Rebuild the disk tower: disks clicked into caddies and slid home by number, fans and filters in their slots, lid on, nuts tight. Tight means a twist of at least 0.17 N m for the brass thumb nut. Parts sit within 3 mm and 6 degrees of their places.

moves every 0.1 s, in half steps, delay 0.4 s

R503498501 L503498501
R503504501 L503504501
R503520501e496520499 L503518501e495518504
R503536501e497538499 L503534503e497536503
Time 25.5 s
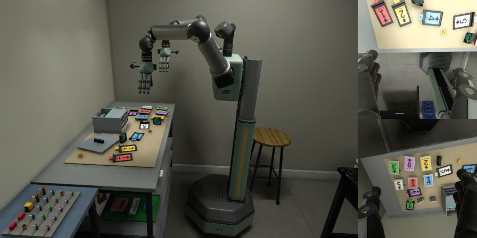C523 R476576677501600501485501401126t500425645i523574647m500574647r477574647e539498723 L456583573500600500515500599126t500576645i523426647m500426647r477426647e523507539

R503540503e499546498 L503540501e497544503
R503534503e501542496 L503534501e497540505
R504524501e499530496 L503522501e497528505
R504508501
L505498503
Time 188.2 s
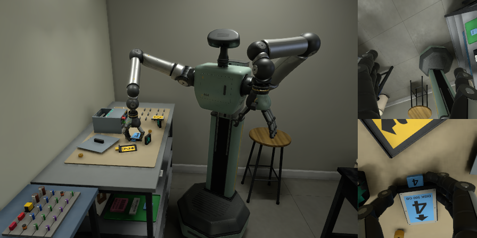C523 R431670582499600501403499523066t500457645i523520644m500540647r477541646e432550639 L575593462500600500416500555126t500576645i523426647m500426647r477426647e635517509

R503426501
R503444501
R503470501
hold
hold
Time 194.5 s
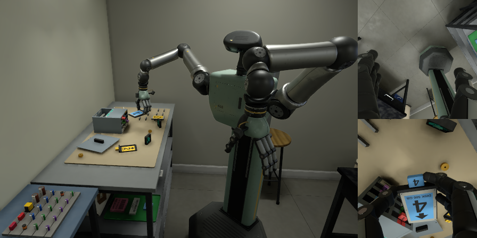C523 R439642629495600496566500425065t500458644i523518644m500541647r477540646e508543657 L553593406500600500433500575126t500576645i523426647m500426647r477426647e623517435

R502504506500514500500
R504496499
hold
hold
hold
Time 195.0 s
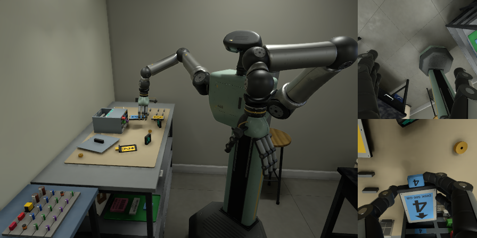C523 R438654636495600495505496400065t500458644i523518644m500541647r477540646e507550660 L553593406500600500433500575126t500576645i523426647m500426647r477426647e623517435

R502496499
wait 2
R491496499
R477496501500500500500
R473496500
R477496501
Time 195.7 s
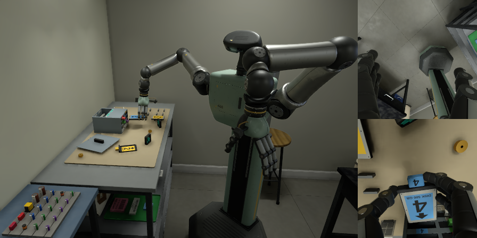C523 R438654636495600496504496400065t500458644i523518644m500541647r477540646e507550660 L553593406500600500433500575126t500576645i523426647m500426647r477426647e623517435

R489498505
R499496509500502500500
R497494499500512500500
R491496486501522502500
R483498484501520502500
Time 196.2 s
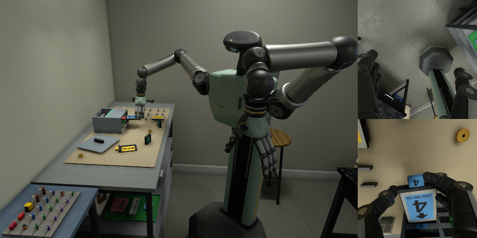C523 R433654636495600496504496400065t500458644i523518644m500541647r477540646e502551658 L553593406500600500433500575126t500576645i523426647m500426647r477426647e623517435

R481498487500514500500
R489498493i500493498
hold
hold
hold
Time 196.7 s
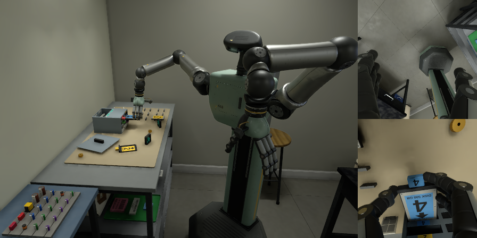C523 R430654634495600496493496400065t500458644i523518644m500541647r477540646e500553658 L553593406500600500433500575126t500576645i523426647m500426647r477426647e623517435

R502496499
R498496501
R482498502
R463500503
R454500502
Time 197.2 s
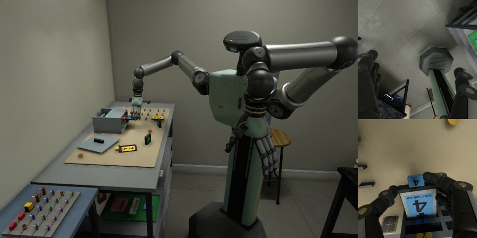C523 R428654634495600496490496401065t500458644i523518644m500541647r477540647e498554657 L553593406500600500434500575126t500576645i523426647m500426647r477426647e623517435

R458500500
R475498501
hold
hold
R504496499501500502500
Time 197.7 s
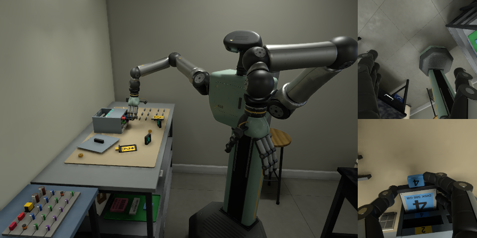C523 R421654634495600496490496401065t500458644i523518644m500541647r477540647e492557655 L553593406500600500433500575126t500576645i523426647m500426647r477426647e623517435

R502498499t500527494i500494498m500478496r500482497
R500500500t500509499i500498499m500493499r500494499
R498498501t500499500i500501500m500501500r500501500
hold
R502496499i500501500m500501500r500501500
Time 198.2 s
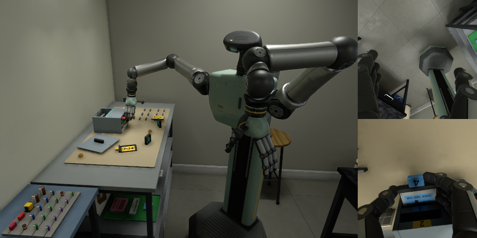C523 R417654634495600496490496401065t500458644i523518644m500541647r477540647e490559654 L553593406500600500433500575126t500576645i523426647m500426647r477426647e623517435

Rt500499500i500501500r500501500
R504498499t500498500i500503500m500503500r500503500
R514502498504494492500t500494500i500510501m500507500r500506500
R528506496507490487500t500490500i500518502m500510500r500509500e484498488
R543506491i500522502r500509500e506482498
R558502490501498497500t500495500i500521501m500504500r500505500
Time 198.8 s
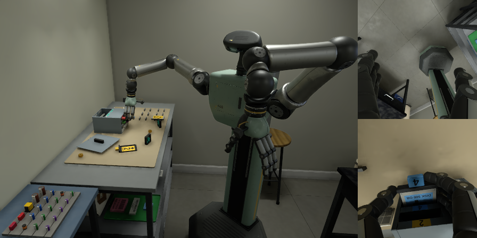C523 R417654634494600496490496401070t500455644i523519644m500543647r477542646e489559654 L553593406500600500433500575126t500576645i523426647m500426647r477426647e623517435

R566498509t500499500i500516500r500501500
R564496530t500501500m500498500
R545498549i500505500
R523498560t500501500
R502500546
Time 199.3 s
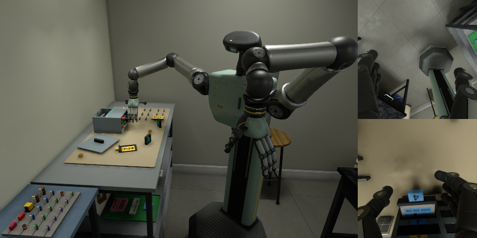C523 R425656633500600500495500400088t500446645i523541647m500552647r477551647e491556654 L553593405500600500434500575126t500576645i523426647m500426647r477426647e623517435

R487498527
R471498513
R458496505
R456496501
R463498501
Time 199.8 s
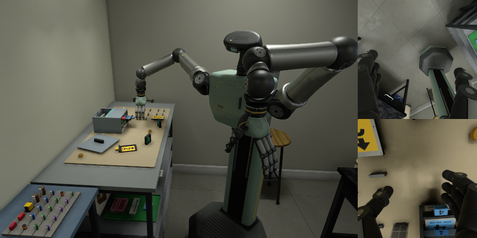C523 R434656644500600499495499400085t500448645i523550646m500551647r477551647e500550657 L553593406500600500433500575126t500576645i523426647m500426647r477426647e623517435

R477498501
R491496499
R498496501
R497496503
R492496502
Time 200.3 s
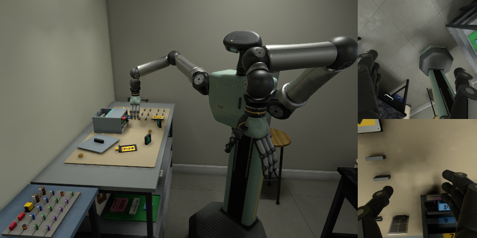C523 R424656646501600499495499400085t500448645i523550647m500551647r477551647e492554654 L553593406500600500434500575126t500576645i523426647m500426647r477426647e623517435

R490498501
R494500500
hold
hold
R521498502t500502500i500498500m500499500r500498500
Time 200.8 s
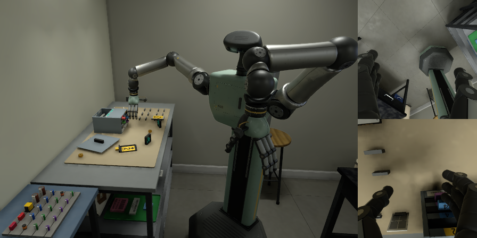C523 R421656646501600499495499400085t500448645i523550647m500551647r477551647e490556653 L553593406500600500433500575126t500576645i523426647m500426647r477426647e623517435

R544498505t500503501
R570498522t500508500i500496500m500496500r500496500
R590498539t500514500i500493500m500493500r500493500
R599500549t500499500i500499500m500499500r500499500
R598506551t500496500i500502500r500502500
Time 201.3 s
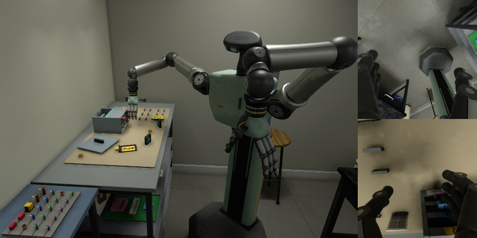C523 R421656647501600499495499400085t500448645i523550646m500551647r477550647e490555653 L553593406500600500433500575126t500576645i523426647m500426647r477426647e623517435

R593512549
R587514544r500502500
R572512536
R550508526
R528504514
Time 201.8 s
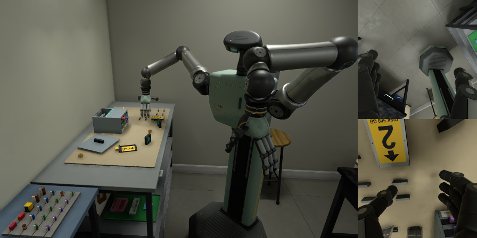C523 R444657657500600499495499400076t500453645i523546647m500547647r477546647e508545658 L553593406500600500433500575126t500576645i523426647m500426647r477426647e623517435

R512500505
hold
hold
R500510500e495512506
R501524502
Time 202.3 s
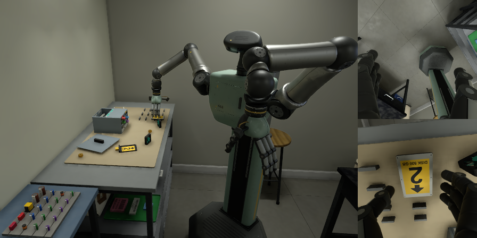C523 R460660666500600499494499400081t500450645i523548646m500548647r477548647e520542660 L553593406500600500433500575126t500576645i523426647m500426647r477426647e622517435

R501530502
R500526500
R499516498
R502504499
hold
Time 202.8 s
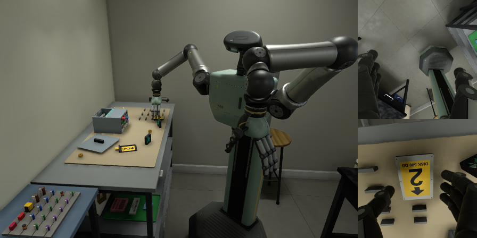C523 R460663666501600499495499400081t500450645i523548646m500548647r477548647e519544661 L553593406500600500433500575126t500576645i523426647m500426647r477426647e623517435

hold
Rt500503500i500498500m500499500r500498500
Rt500506500i500494500m500495500r500495500
Rt500510500i500491500m500492500r500491500
Rt500511500i500489500m500489500r500489500
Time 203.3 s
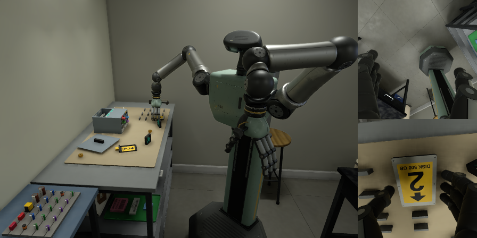C523 R459667666501600499495499400081t500450645i523548646m500548647r477548647e517546662 L553593406500600500434500575126t500576645i523426647m500426647r477426647e623517435

Ri500488500m500488500r500488500
Rt500508500i500495500m500495500r500495500
Rt500502500i500499500m500499500r500499500
Rt500510499i500498500m500498500r500498500
Rt500516497i500494499m500494499r500494499
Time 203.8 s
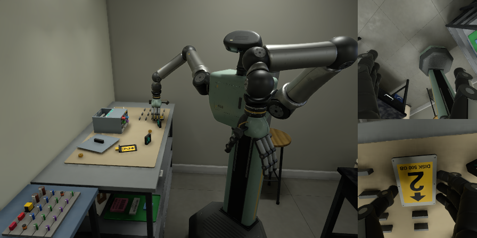C523 R459667666501600499495499400064t500458645i523540647m500540647r477540647e517546662 L553593406500600500433500575126t500576645i523426647m500426647r477426647e623517435

Rt500518497i500492499m500492499r500492499
R502494499t500518497i500490499m500491499r500490499
R496474495502492499500m500490499
R486450490502478499500
R468432472502448499500
R454428452501422497500
R455442424501410497500
R466464404501406496500e461478475
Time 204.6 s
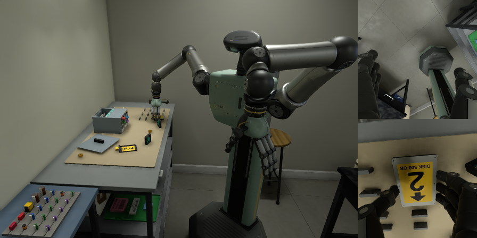C523 R459665665501600499497500400061t500460645i523538647m500539647r477539647e517545661 L553593406500600500434500575126t500576645i523426647m500426647r477426647e623517435

R476482390501406496500e457490478
R483492384501406496500
R486496381501408496500
R486496381500410494500
R485498379498408494500
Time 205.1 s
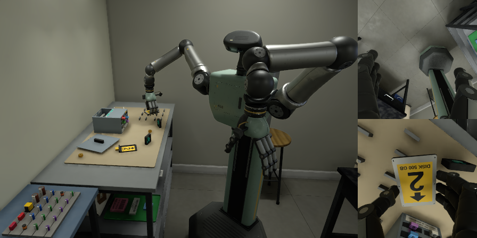C523 R449650649502600502562500422061t500460645i523538647m500538647r477538647e510535654 L553593405500600500433500575126t500576645i523426647m500426647r477426647e622517435

R485498379498408494500
R487498378498408494500
R488498380498410492500
R486496389498418492500
R487496397498422492500
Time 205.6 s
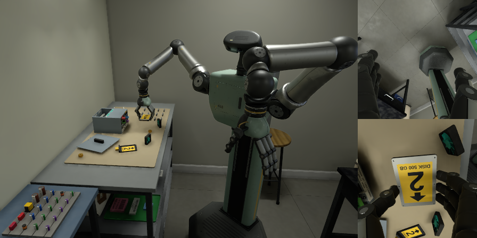C523 R444649617505600505600495498061t500460645i523538647m500538647r477538647e495536646 L553593406500600500433500575126t500576645i523426647m500426647r477426647e623517435

R488496399496424493500
R489498390496418493500e450466394
R489508390495412491500e454464380
R491522398495408489500
R493536425495416491500
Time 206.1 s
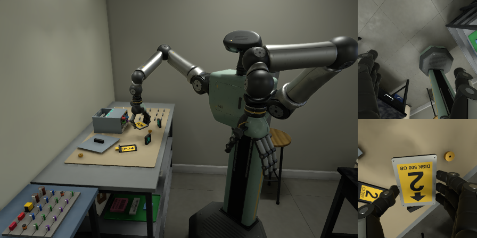C523 R440649586507599508569489572061t500460645i523538647m500538647r477538647e475542633 L553593406500600500434500575126t500576645i523426647m500426647r477426647e623517435

R497548463496432493500
R500544494494456495500
R501522504
R501502504498496501500
hold
